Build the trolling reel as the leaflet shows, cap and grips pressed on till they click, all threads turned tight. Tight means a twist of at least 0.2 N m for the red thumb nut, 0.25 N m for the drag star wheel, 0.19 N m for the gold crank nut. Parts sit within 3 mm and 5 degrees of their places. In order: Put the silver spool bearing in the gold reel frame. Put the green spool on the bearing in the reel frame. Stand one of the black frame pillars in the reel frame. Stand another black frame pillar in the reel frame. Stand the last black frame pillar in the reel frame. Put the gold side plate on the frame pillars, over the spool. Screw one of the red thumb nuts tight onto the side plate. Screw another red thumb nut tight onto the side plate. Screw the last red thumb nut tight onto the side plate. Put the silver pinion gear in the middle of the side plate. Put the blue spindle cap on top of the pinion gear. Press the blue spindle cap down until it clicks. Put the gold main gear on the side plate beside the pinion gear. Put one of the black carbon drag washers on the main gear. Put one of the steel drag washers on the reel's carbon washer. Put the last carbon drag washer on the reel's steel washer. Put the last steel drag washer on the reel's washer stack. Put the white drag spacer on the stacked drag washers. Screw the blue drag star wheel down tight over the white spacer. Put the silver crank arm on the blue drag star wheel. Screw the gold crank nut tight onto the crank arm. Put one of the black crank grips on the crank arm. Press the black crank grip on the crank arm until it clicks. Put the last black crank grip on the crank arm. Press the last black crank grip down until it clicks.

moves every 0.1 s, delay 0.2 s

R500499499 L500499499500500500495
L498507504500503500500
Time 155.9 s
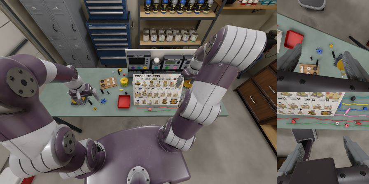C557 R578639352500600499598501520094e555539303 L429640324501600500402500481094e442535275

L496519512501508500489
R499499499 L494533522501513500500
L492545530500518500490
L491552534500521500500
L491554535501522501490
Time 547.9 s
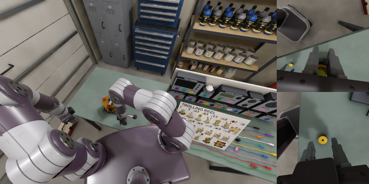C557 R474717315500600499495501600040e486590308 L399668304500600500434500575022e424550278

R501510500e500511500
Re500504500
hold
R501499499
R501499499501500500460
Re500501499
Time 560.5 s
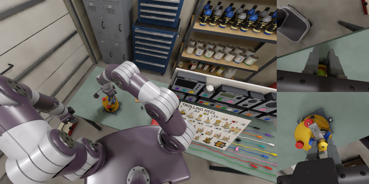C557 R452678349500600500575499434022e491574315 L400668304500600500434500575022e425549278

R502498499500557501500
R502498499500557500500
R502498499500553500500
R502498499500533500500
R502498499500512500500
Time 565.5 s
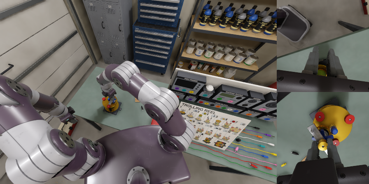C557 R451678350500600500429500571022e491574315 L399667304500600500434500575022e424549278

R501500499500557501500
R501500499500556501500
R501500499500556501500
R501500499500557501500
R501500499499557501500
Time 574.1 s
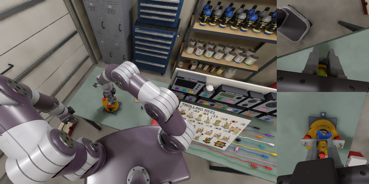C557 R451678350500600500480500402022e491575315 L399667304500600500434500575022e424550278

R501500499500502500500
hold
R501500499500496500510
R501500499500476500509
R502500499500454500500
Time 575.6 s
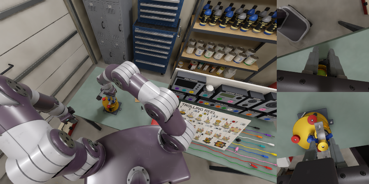C557 R451678350500600500598500478031e491575315 L399667304500600500434500575022e424549278

R502499499501443499500
R501499499501443500500
R501499499500442500500
R501499499500442500500
R501499500500443500500
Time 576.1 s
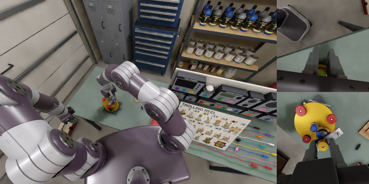C557 R451678350500600500567500575031e491574315 L399667304500600500434500575022e424549278

R501499500501443499500
R502500499501443499500
R501499499501443500500
R501499499500443500500
R502499499500447500500
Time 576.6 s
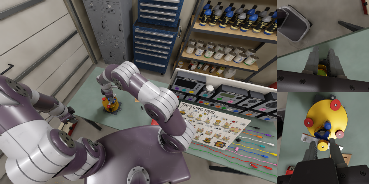C557 R451678350501600500466500594031e491575315 L399667304500600500434500575022e424549278

R502499499500466500500
hold
R501499499501498500500
hold
hold
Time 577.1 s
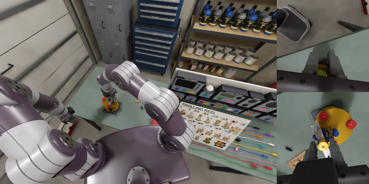C557 R452678350500600500412500548031e491574315 L399667304500600500434500575022e424549278

R501499500500500500483
hold
hold
hold
R501499499500504500500
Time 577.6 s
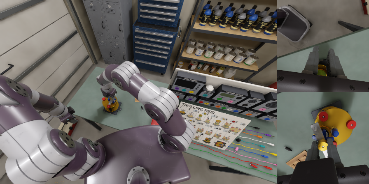C557 R451678350500600500412500547022e491574315 L399667304500600500434500575022e424549278

R501499499500524501500
R501499499499544501500
R501499499499554501500
R501499499500556501500
R501499499500556501500
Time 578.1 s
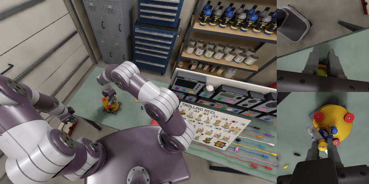C557 R451678350500600500433500574022e491574315 L399668304500600500434500575022e424550278

R501499499500556501500
R501499499499556501500
R501499500499556501500
R501499500499556501500
R501499500500556501500
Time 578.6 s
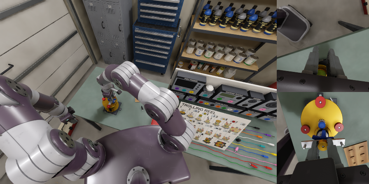C557 R451678350500600500530500595022e491574315 L399667304500600500434500575022e424549278

R501499500500556501500
R501499500500556501500
R501499500500556501500
R501499500500556501500
R501499500500556501500
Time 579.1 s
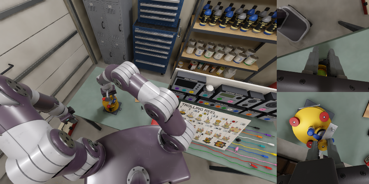C557 R452678350501600500598499522022e491575316 L399667304500600500434500575022e424550278

R501499500500553501500
R501499499500534501500
R501499499500514501500
hold
hold
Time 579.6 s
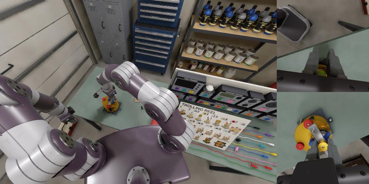C557 R451678350501600500578499437024e490575315 L399667304500600500434500575022e424550278

R501499499501500500510
R501499499501500500507
hold
hold
R502497499
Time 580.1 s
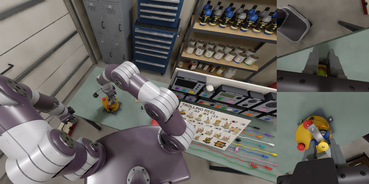C557 R451678350500600500576500436031e491575315 L399668304500600500434500575022e424549278

R504486499
R509475499
R527472499
R548477498500500500503
R560483498
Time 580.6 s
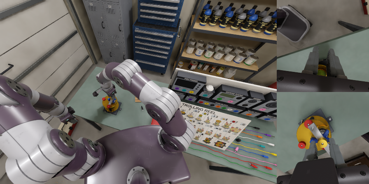C557 R453673349500600500576500435031e493570314 L399668304500600500434500575022e424550278

R564489497
R564491496499499499500
R563491494
R563491492500499499500
R564492490
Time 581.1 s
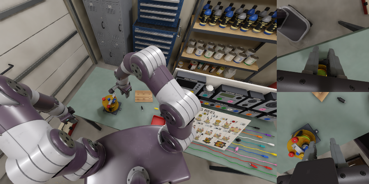C557 R482664348499600500577501436034e511555311 L399667304500600500434500575022e424550278

R564492488500499498503
R564491487
R563491486
R562491484
R562491482
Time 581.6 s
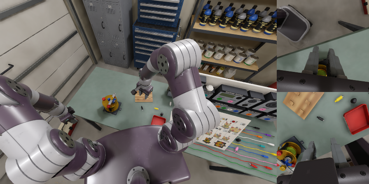C557 R515660343499600500578501437037e529546304 L399667304500600500434500575022e424550278

R561491480500499498500e524489484
R561491478
R560492477499499498500
R560493475
R559493473499499498500
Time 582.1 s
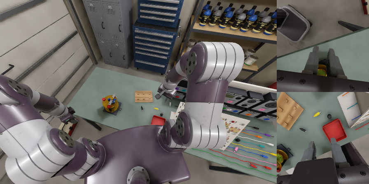C557 R547657333499600501578501438037e543541294 L399669304500600500434500575022e423550279

R558494471
R557495469
R556495467499499498500
R554496468
R545497473
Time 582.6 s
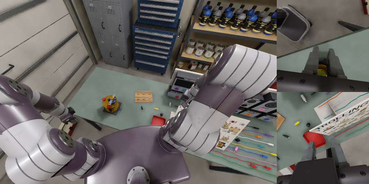C557 R577653318499600501579502439037e552540286 L399669304500600500434500575022e423550279

R533497480
R519498489
R507499496
hold
hold
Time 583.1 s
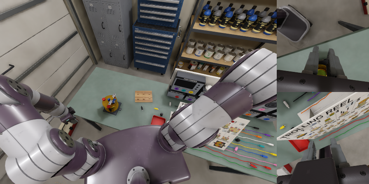C557 R596652306499600501580501439037e559540283 L399668304500600500434500575022e423550279

hold
hold
R499500500
hold
hold
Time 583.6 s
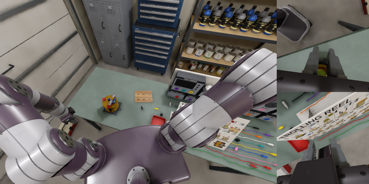C557 R597652306500600500580500440037e559540283 L399669304500600500434500575022e423550279

hold
B498497500
B492487500
B485473500
B478461500
R509502497500500501500 B473454500
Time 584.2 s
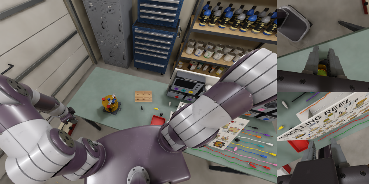C557 R597651306501600500580499439037e562540282 L400669304501600500434500575022e425550278

B472452500
B474454500
B478461500
B484473500
B492487500
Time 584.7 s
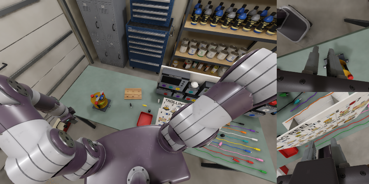C557 R596652307500600500580500440037e557540284 L398668304499600500434499575022e421550280

hold
hold
hold
hold
hold
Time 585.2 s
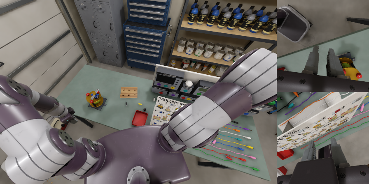C557 R596652306500600500580500440037e559540283 L398669304500600500434500575022e422550279

hold
hold
hold
R511500497
R526501493
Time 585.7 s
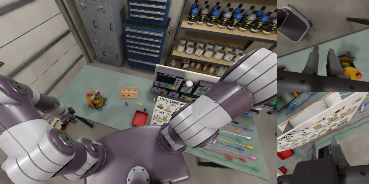C557 R596652306500600500580500440037e559540283 L399668304500600500434500575022e422550279

R542502489
R553502485
R558502484
R559504484
R557510484
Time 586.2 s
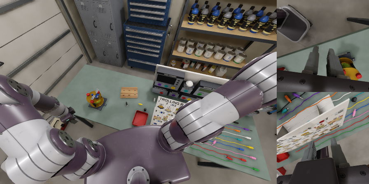C557 R612653302499600500580501440037e570544284 L399669304500600500434500575022e423550279

R553519485
R544532488
R534544490
R525552492
R520556494
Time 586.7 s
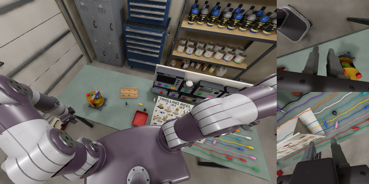C557 R640662294499600501580501440037e592557283 L399668304500600500434500575022e423550279

R517557495
R516556496
R515555496
R512552496
R507543498
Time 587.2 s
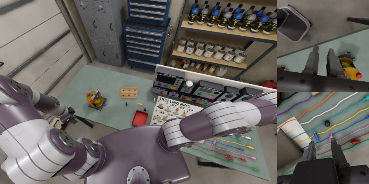C557 R651691291499600500580501440037e608581283 L399668304500600500434500575022e422550279

R502532499
R500517500
R499505500
hold
hold
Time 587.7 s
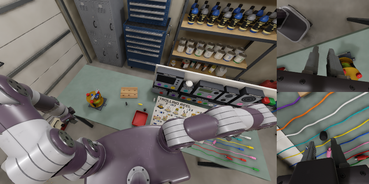C557 R655712290499600500580501440037e613599283 L399668304500600500434500575022e422550279

hold
hold
R502510500
R504521501500499500500
R502524501
R501519500
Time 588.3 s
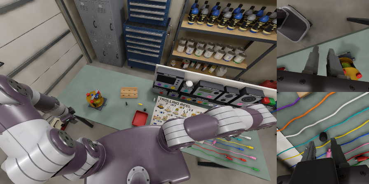C557 R656715290500600500580500440037e615604283 L399668304500600500434500575022e423550279

R499510499
hold
R499499500
R499499500
hold
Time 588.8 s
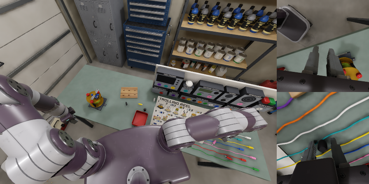C557 R656722290500600500580500440037e615609283 L399668304500600500434500575022e422550279

hold
hold
R498498500
hold
hold
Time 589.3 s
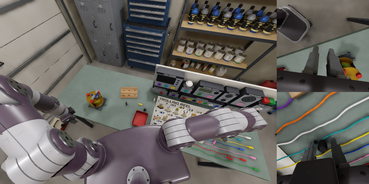C557 R656722290500600500580500440037e615609283 L399668304500600500434500575022e422550279

hold
hold
R499499499500500500463
hold
R499499500
hold
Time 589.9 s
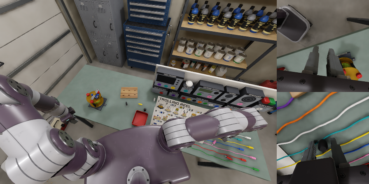C557 R656722290500600500580500440025e615609283 L399668304500600500434500575022e422550279

R499491500
R499477500
R498460500
R496445500
R492436502
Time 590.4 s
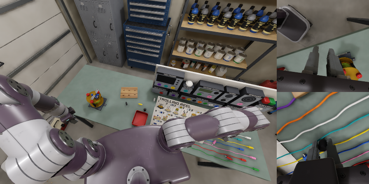C557 R656718290500600500580500440021e614605283 L399668304500600500434500575022e422550279

R485435504
R480436505
R478437506
R476438507
R475438507
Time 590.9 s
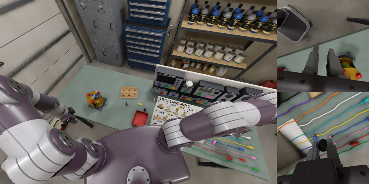C557 R651686292501600500580499440021e605576283 L399668304500600500434500575022e422550279

R470442509500501501500
R462449511
R452463514
R442482517
R437496518
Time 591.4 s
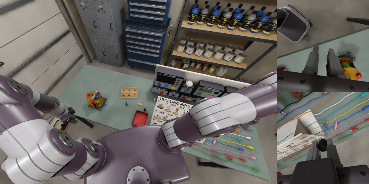C557 R636655297501600500580499440021e585552283 L399668304500600500434500575022e423550279

R436502519
R436504519
R436505519
R436504519e473489503 Le500500499
R436504519501501502500
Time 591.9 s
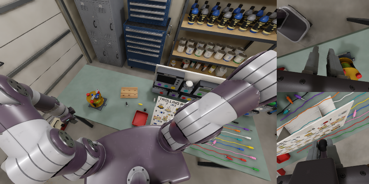C557 R604652307502600499580498440021e564542285 L399669304500600500434500575022e423550279

R436505519
R436505519
R436505519
R435506518
R435506519
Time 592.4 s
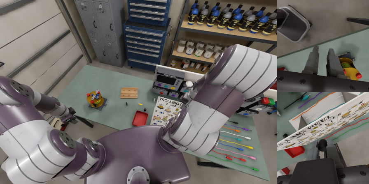C557 R571655317502600499579498439021e550539286 L399670304500600500434500575022e423551279

R435506519501501503500
R435506519
R435506518
R436506518
R436507518
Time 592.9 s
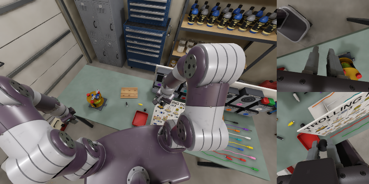C557 R537659328502600500578498438021e539541293 L399670304500600500434500575022e423551279

R435507518
R435506518
R436506518
R436506518500501502500
R436506518
